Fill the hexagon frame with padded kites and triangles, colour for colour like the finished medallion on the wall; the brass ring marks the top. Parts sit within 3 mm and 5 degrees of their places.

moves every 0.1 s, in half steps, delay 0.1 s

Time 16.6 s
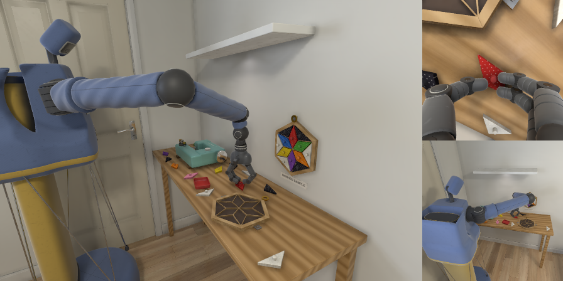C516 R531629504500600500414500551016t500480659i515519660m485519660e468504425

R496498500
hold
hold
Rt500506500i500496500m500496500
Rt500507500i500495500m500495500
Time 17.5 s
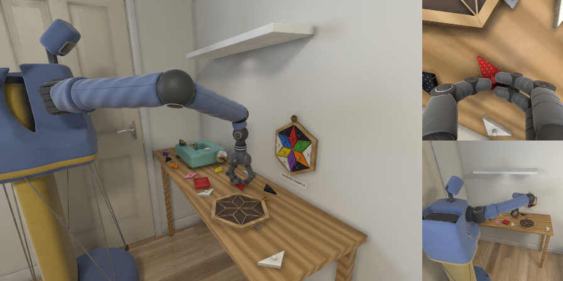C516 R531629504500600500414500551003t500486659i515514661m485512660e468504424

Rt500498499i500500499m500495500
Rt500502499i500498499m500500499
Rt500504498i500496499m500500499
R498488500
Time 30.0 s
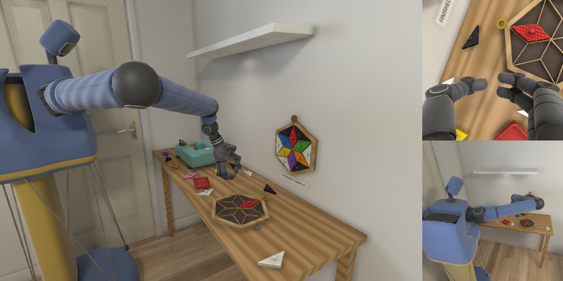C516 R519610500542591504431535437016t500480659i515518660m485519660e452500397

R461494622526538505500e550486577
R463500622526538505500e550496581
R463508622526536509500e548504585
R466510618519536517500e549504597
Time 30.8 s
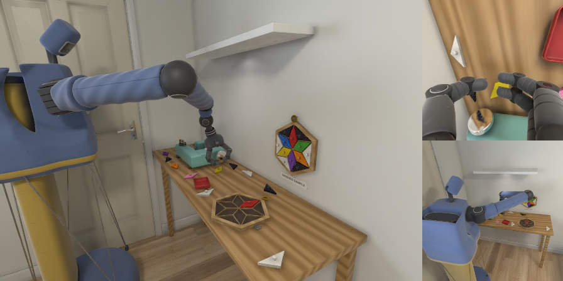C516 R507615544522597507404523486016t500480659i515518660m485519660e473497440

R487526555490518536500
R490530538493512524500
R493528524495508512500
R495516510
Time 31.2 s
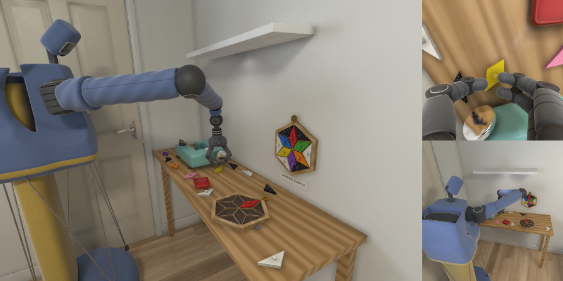C516 R504622555501600500400501497016t500480659i515518660m485519660e477501456

R496504504500502500500
hold
hold
R496508500500498500500
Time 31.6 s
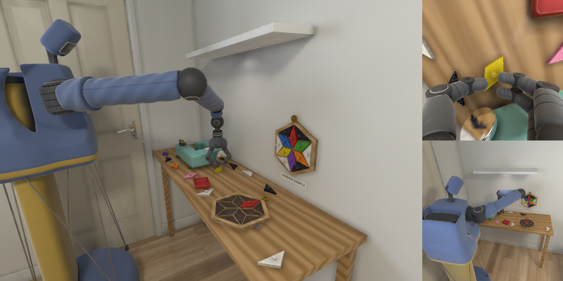C516 R504623556500600500400500499016t500480659i515518660m485519660e477501457

R496520500
R496524500500498498500
R498520500
R498516500
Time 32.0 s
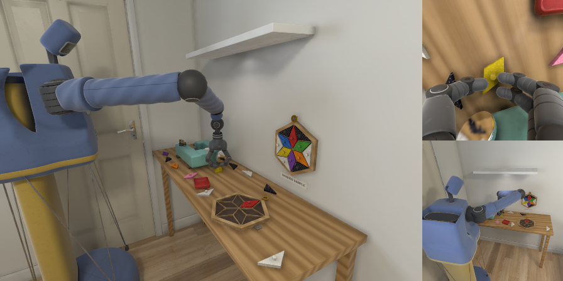C516 R504628556500600500400500498016t500480659i515518660m485519660e477504458

R498510500
hold
hold
hold
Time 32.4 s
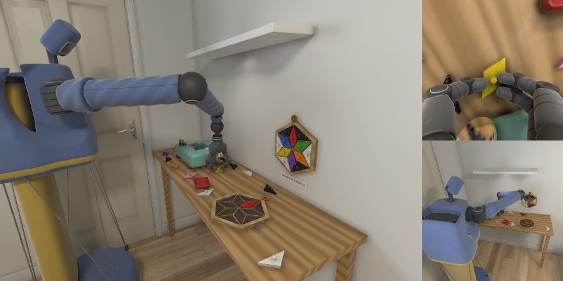C516 R504630555501600500400501497016t500480659i515518660m485519660e477505458

Rt500505500i500495500m500496500
Rm500495500
Rt500505500i500494500m500495500
Rt500504500i500494500m500495500
Rt500499500i500498500m500495500
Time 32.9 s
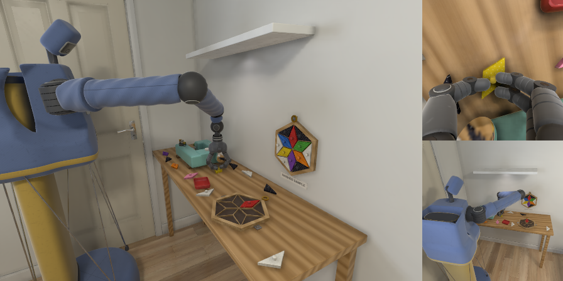C516 R504630555501600500400501497006t500485659i515514661m485514660e477505458

Ri500500499m500495500
Rm500495500
Rt500503498i500497498m500500499
Rt500505498i500495499m500500499
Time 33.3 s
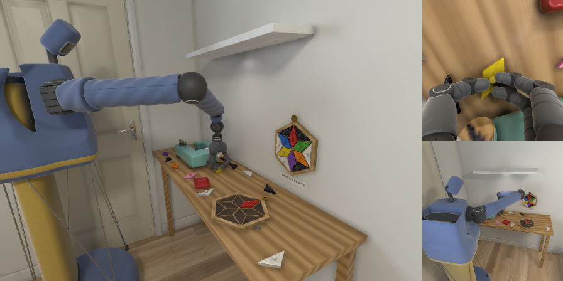C516 R504630555501600500400501498004t500484659i515513660m485508660e477505458

R496490500t500504498i500496499
R496480498
R496464494500498500500i500495498
R499446488500494498500e495472478
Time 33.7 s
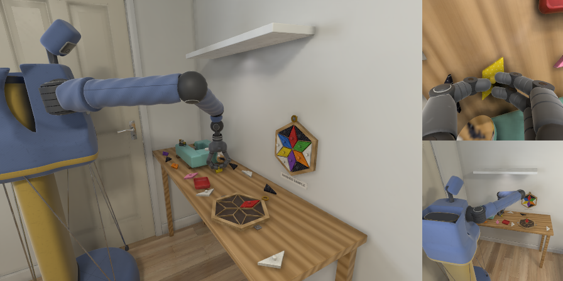C516 R504628555501600500400501497003t500485659i515513661m485509659e477503456

R498432472505488490500e487460445
R496424454507482478500
R496432434510476468500
R498446426508472462500
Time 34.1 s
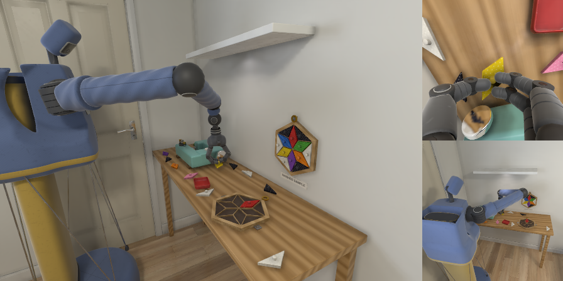C516 R504612546514599506402515485003t500485659i515513661m485509659e472495439

R498460416502470460500
R499466410496466462500
R499474400490462471500e446506385
R502480390483462481500e444504393
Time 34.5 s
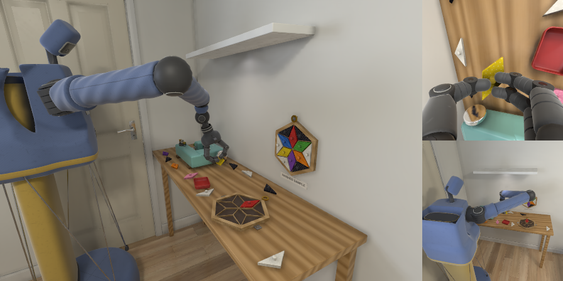C516 R505606529536593511414537465003t500485659i515513661m485509659e462495415

R504486386477460489500e443510401
R504494382472460492500e443514409
R506500384472460494500e441518413
R506506384472460496500e440524419
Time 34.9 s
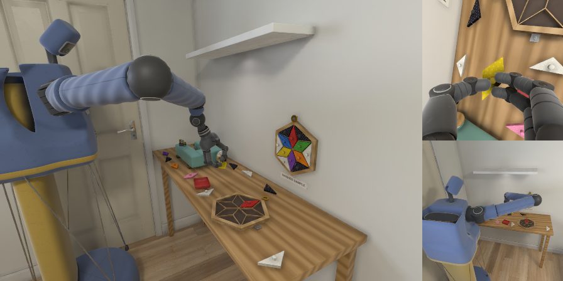C516 R506604505541591507431535436003t500485659i515513661m485509659e450497395

R504514384472460498500e438526423
R504520386474462503500
R506524394477462513500
R507528400481464525500
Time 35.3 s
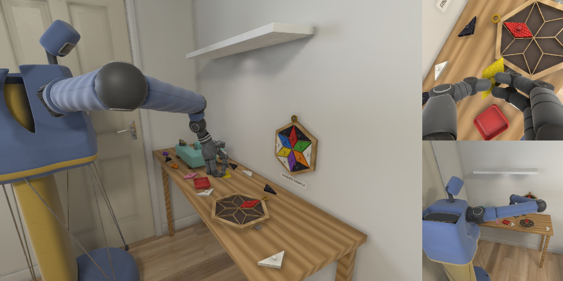C516 R508608480539592501453521414003t500485659i515513661m485509659e438503380

R509534412486468535500t500503499i500494497
R508536424492472542500
R507538440496476540500e515498513
R507538452500480532500e519494519
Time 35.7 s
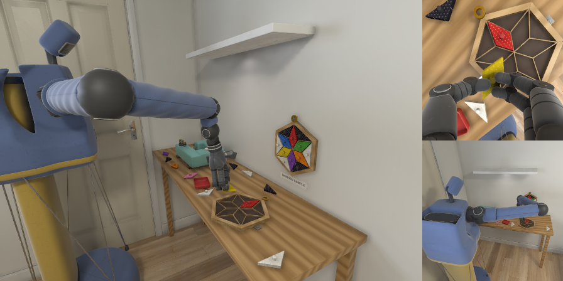C516 R510617461511599500473503404002t500485659i515512661m485509659e437504379

R502538468501486520500
R499532478499492510500
R497516490
hold
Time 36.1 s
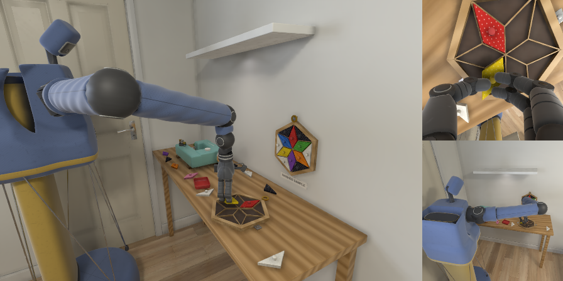C516 R510624456500600501480501402002t500485659i515512661m485509659e439504381

R498496502
hold
hold
R498498500498502498500
